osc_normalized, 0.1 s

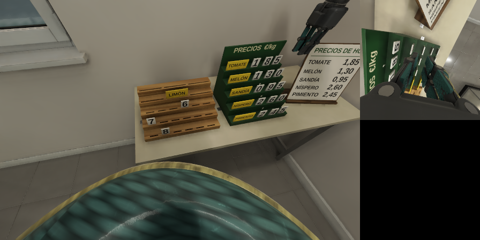R 862 -305 324, 0 0 -100, -86 -51 0, 20. Base. Head 18 53. Camera 121 22 602, 57 19 -80, 31 -95 0

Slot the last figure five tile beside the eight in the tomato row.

[-0.059, -0.034, 0.011, 0.000, 0.000, 0.000, 0.64, 0.000, 0.000, 0.000, 0.000, 0.000]
